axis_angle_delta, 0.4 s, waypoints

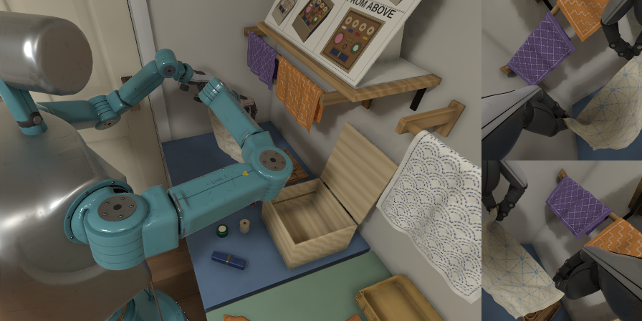R 619 -65 263, 21 -1 -98, 98 -4 21, 0, tips 13 48 121, 22 52 124, 4 56 125. L 654 125 262, 20 -5 -98, -95 24 -21, 0, tips 13 -47 123, 22 -51 126, 4 -50 126. Base. Camera -18 -554 807, 59 46 -67, 63 -78 2

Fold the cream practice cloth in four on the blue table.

right position: 0.0 0.0 0.0; thumb: 0.6 2.5 -1.5; index: -0.3 -1.9 -1.0; middle: 0.0 -1.2 -0.6
left position: 0.0 0.0 0.0; rotation: 0.82 0.45 0.35 0.1; thumb: 0.7 -3.3 -2.0; index: -0.4 2.6 -1.4; middle: 0.2 1.4 -0.9
base: 0.0 0.0 0.0
